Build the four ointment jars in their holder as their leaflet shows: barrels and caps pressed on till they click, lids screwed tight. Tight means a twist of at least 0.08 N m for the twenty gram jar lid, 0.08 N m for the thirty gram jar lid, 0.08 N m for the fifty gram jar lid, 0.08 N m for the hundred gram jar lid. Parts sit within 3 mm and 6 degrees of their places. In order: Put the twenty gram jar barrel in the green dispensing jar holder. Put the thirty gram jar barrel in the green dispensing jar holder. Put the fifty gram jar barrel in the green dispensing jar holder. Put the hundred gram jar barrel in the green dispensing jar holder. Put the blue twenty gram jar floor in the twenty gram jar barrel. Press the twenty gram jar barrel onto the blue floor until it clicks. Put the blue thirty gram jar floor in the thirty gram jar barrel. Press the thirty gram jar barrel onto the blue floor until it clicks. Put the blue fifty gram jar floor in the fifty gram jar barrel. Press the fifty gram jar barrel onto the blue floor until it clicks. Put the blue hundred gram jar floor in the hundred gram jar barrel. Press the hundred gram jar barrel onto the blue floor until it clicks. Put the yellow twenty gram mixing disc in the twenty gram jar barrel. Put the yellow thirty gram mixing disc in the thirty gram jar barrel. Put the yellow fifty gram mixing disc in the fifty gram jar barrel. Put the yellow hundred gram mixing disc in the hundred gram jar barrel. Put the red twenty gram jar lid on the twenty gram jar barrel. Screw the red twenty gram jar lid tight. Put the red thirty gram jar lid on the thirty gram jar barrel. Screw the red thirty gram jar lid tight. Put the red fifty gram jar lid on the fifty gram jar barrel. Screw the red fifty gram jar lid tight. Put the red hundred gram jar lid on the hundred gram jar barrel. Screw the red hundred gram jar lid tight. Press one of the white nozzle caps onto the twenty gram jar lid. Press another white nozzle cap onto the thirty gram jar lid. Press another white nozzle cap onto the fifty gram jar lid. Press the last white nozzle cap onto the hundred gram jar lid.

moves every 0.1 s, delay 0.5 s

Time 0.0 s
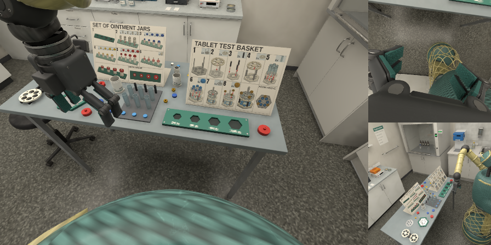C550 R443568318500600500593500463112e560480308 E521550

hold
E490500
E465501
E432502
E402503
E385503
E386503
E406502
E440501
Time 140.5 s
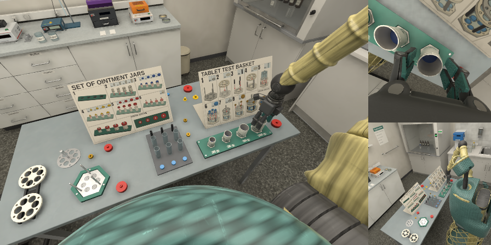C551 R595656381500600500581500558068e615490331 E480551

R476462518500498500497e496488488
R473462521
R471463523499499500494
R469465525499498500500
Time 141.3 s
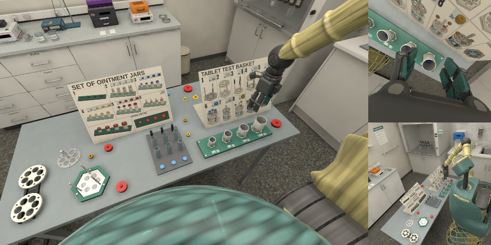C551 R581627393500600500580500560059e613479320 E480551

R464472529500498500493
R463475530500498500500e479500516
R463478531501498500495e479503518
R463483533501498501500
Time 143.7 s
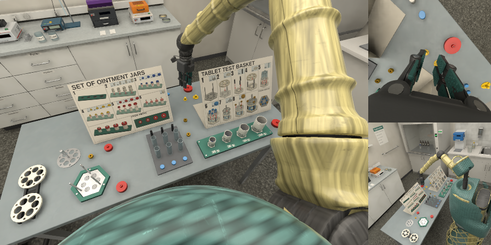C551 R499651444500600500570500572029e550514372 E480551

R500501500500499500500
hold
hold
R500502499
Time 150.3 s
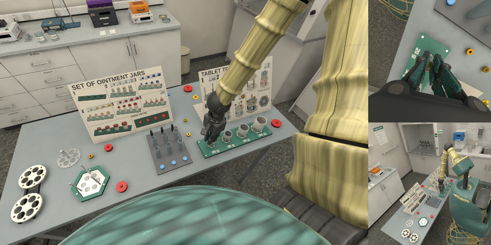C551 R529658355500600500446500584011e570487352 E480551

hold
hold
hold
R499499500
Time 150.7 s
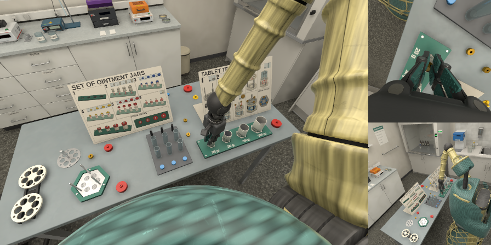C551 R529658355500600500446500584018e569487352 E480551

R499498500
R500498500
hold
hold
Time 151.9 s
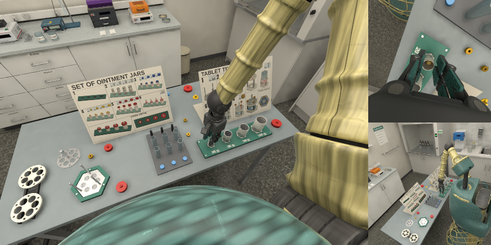C551 R529654357500600500447500585028e572484349 E480551

R500462536500507499500
R499463538500507499500
R500465539500508500500
R501466540500509500500e513503494
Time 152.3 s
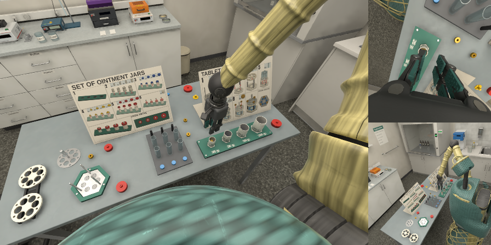C551 R529639366499600500453499588028e589480339 E480551

R501466542500508500500
R501468542500508499500
R500470543500509499500
R499472545500509499500
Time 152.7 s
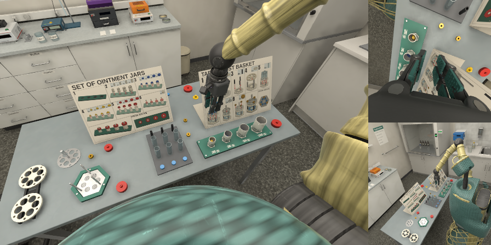C551 R530620384499600500465500594028e599480332 E480551

R500476547501509500500e491505511
R501481548501509500500e490507515
R501489549500509500500e485510519
R500496550501508500500e481512522
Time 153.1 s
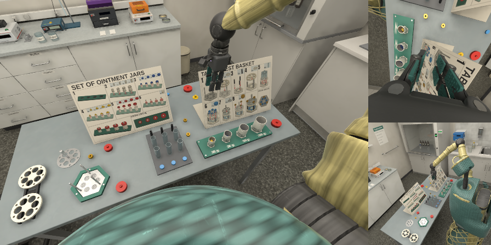C551 R530608401500600500476500597028e600480332 E480551

R501508547501508499500e481516525
R503517543501509499500
R505528537501509500500
R508537531501508500500
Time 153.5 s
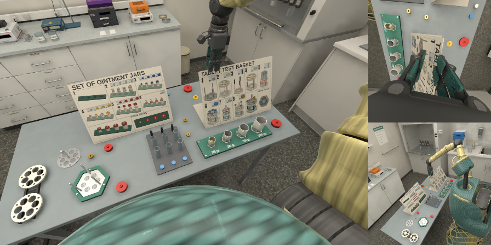C551 R530599425499600499491501600028e595483339 E480551

R509544523501508500500
R510548517501508500500
R510550513501508500500e495527519
R510552509501508500500e496527518
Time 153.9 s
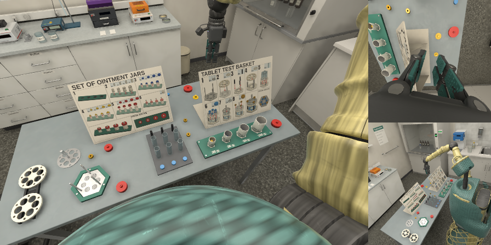C551 R532606441500600499503501600028e587492351 E480551

R510552507501508500500e495526517
R510552505501507499500e494527516
R508549504501506499500
R506545502501505500500
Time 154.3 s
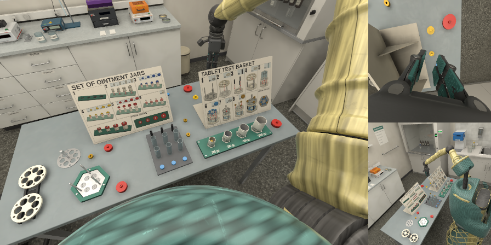C551 R536626450500600499515501599028e583504360 E480551

R504537501501504500500
R503528500501503500500
R501517499
R500509499
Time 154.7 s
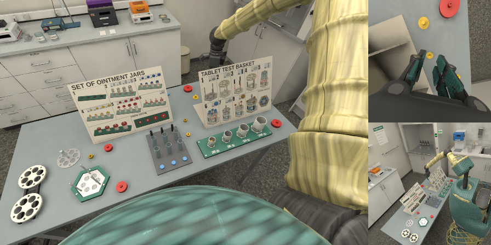C551 R541651453500600499527501596028e580516368 E480551

hold
hold
hold
R499503499
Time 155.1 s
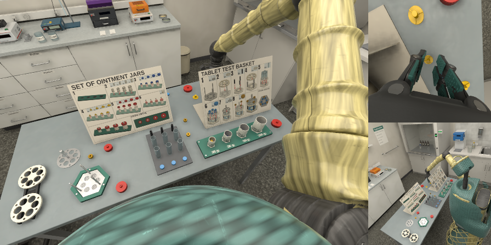C551 R542662454500600499530501595028e578523372 E480551

R499507499
R499511500
R500513501
R500511500
R499508500
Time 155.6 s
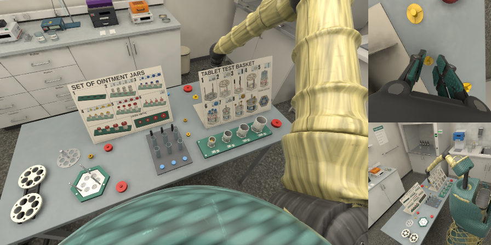C551 R542663454500600500530500595028e578524372 E480551

hold
hold
R500499499500500500472
hold
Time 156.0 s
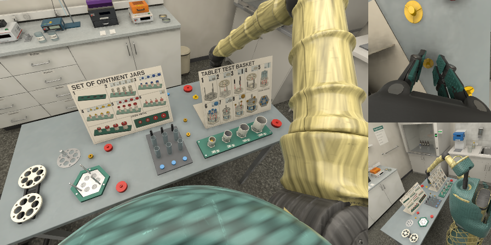C551 R542668454500600500530500595028e577528374 E480551

hold
hold
hold
hold
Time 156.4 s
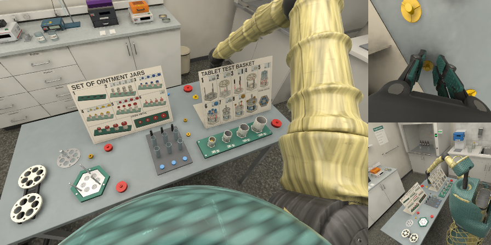C551 R542669454500600500530500595028e577528374 E480551

R499496499
R499492499
R499484499500499500500
R499476499
R497465499500498500500e508479490
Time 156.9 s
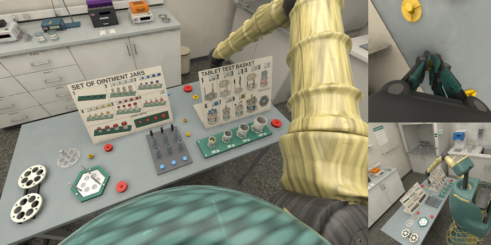C551 R542669454500600500530500595010e577528374 E480551

R496457497500496500500e509475487
R495451496500495500500e508472485
R494449495500495499500e508472484
R494448494500495499500e508472483
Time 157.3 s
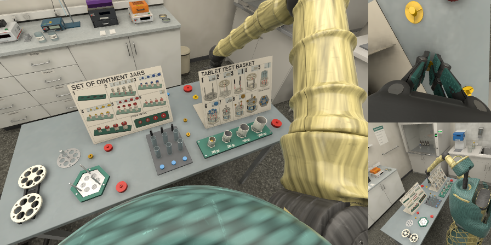C551 R541661454500600500529500596010e578524372 E480551

R494448492499495500500e507472482
R494448490499494500500e508473481
R495449488499494500500
R495451484499494500500
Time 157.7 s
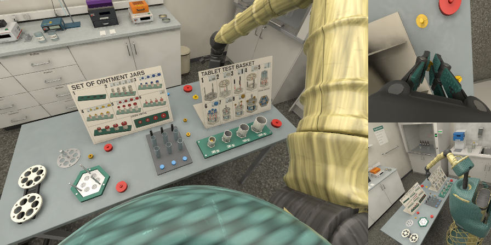C551 R539640452500600501522499598010e582512366 E480551

R496453480499494500500
R497457475499494500500
R498464469499494500500
R500475462499494500500e519480473
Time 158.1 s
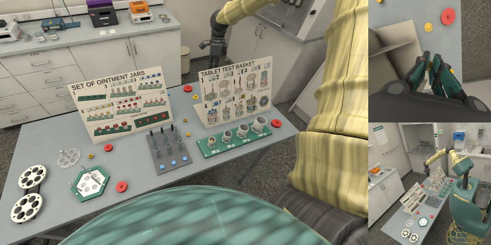C551 R537620448500600501514499599010e586499357 E480551

R502487456499494500500e522484473
R504500453499494500500e521487475
R505510452499493500500e519491479
R504519453499493500500e517494483
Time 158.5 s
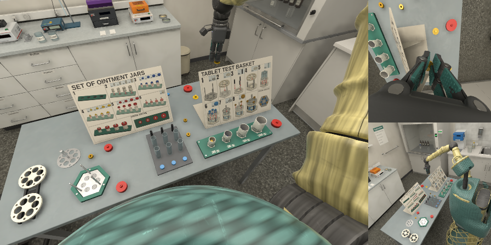C551 R536601437500600501505499600010e591488345 E480551

R505524454499494499500e514497486
R505527455500494500500
R505529456500494500500
R505529457499494500500
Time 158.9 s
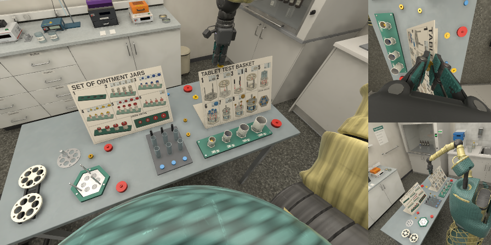C551 R537600417499600501495499600010e600482334 E480551

R505530458499494500500
R505532460500494500500e502501501
R504533461500495500500e498501504
R504535462499495500500e491501508
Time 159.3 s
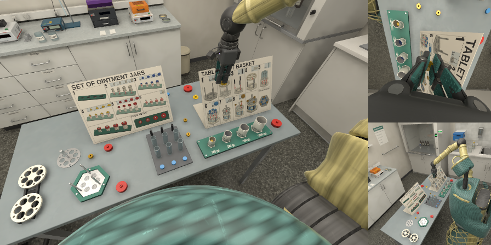C551 R540611398500600501486499599010e605480328 E480551

R504536464499495500500e485501512
R503536469500495500500e480502516
R503534474500496500500e475503520
R503529481500497500500e476505520
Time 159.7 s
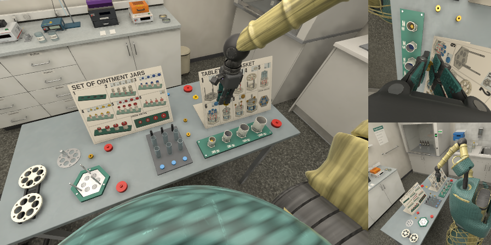C551 R542626380500600501477499597010e605480328 E480551

R501523488500498500500e479505517
R501515494e485505512
R500508498e491502506
Re496501503
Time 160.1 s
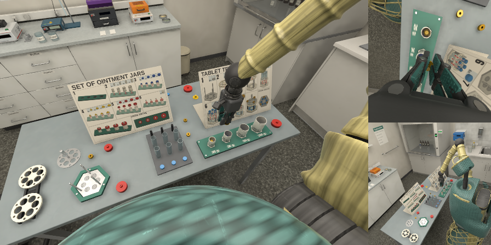C551 R544642366500600500470500595010e596481335 E480551

hold
hold
hold
R502501500
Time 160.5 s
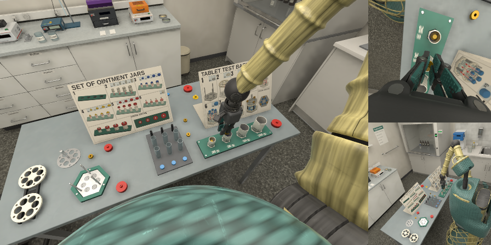C551 R544650363500600500468500595010e589482341 E480551

R505503501
R507505502
R507507503
R505508502
R503508501
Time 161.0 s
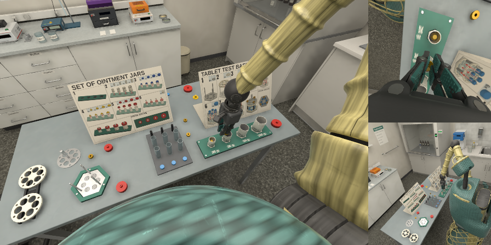C551 R545650363500600500468500595010e589483341 E480551

R501507500
R500506499
R499505499
R499504500
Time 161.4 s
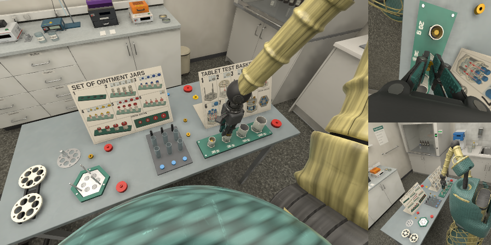C551 R547653364500600500469500595010e589485343 E480551

hold
hold
hold
R500500500500499500517
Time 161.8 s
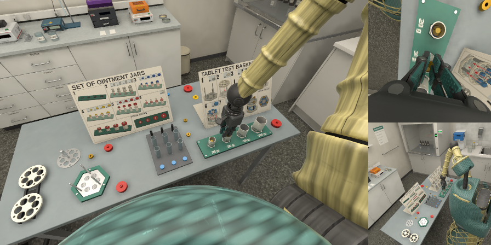C551 R548656364500600500468500595010e586486346 E480551

hold
hold
hold
R499499499
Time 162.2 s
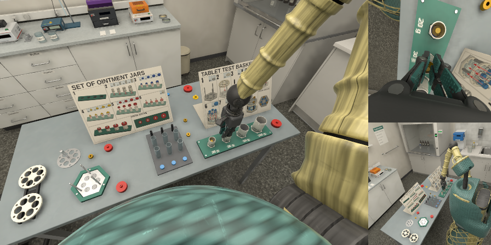C551 R548657364500600500468500595010e586486346 E480551

R499498499
R500497500
R500498500
hold
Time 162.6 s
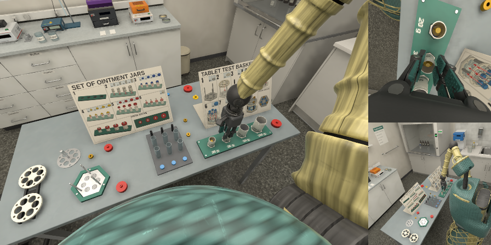C551 R548657364500600500468500595028e586486346 E480551

hold
R499497500
R499492501500501500500
R498485504e516495488
